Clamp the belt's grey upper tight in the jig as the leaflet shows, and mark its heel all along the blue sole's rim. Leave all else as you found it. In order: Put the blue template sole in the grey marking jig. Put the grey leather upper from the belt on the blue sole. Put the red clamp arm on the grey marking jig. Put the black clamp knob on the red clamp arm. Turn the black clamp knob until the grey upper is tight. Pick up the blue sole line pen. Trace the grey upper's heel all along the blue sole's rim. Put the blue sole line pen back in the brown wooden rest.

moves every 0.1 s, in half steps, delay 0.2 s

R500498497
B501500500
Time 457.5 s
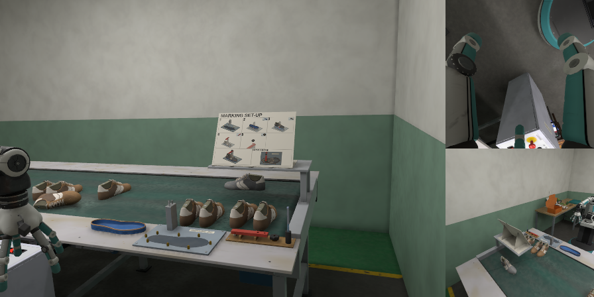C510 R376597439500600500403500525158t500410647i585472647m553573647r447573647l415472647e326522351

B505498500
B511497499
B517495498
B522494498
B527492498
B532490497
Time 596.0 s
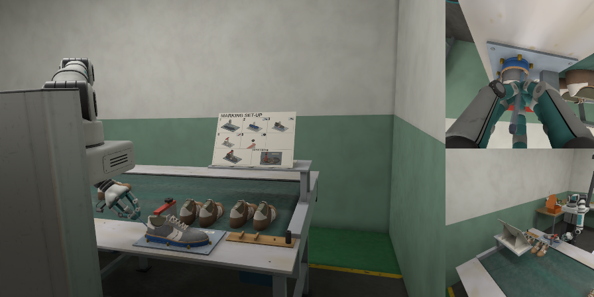C510 R407619573568573488565450557003t500490647i509498647m505508648r495508647l490497647e377479544

R499496472497464503500
R500496470496464501500
R501496472496466501500
R503496473496466501500
R506496473497466503500
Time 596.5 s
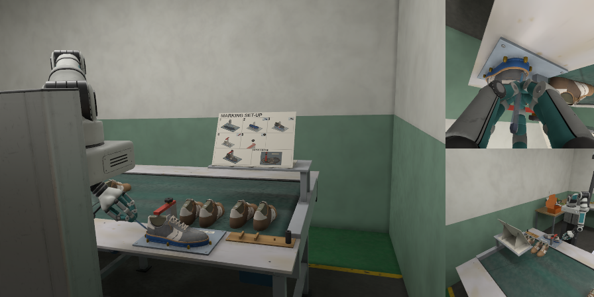C510 R405619567567574508542453577003t500490647i509497648m505508648r494508647l490497647e372473540

R510496472496466501500
R510496472496466501500
R511496474496466501500
R513496472497464500500
R517498471496464498500
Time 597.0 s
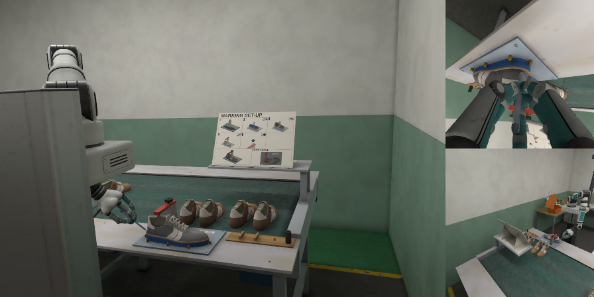C510 R407618560561575525516457589003t500490647i509498647m505507648r495508647l490497647e371470538

R518498473496464498500
R520498474496464498500
R520498474496466498500t500511493i484505489l512505492
R522498477496466498500
R524496479496466498500
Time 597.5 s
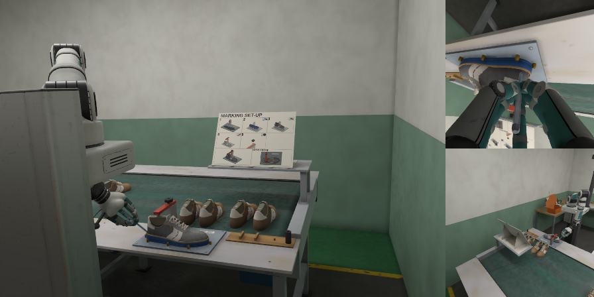C510 R410618554551576541486461591003t500491647i509497647m505507648r495508647l490497647e375469539

R525496480496470498500
R526498482496472498500
R528498483496478498500
R526498484499486499500
R523496487500494500500
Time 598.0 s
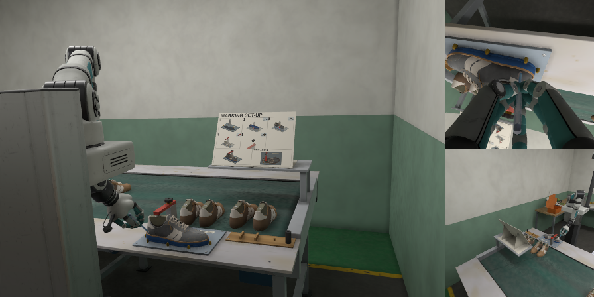C510 R416618550539577550460465585003t500490647i509498647m505508648r495508647l491497647e386471543

R520498487
R520498490500502500500
R522498491500506500500
R522498491
R522498491500504500500
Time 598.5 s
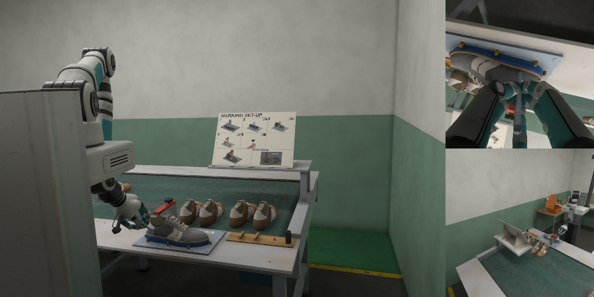C510 R422617547536578552455466582003t500491647i509498647m505507648r495508647l491497647e396472545

R523500490
R522498488i484505490l511505493
R514498485
R502496485
R495490483
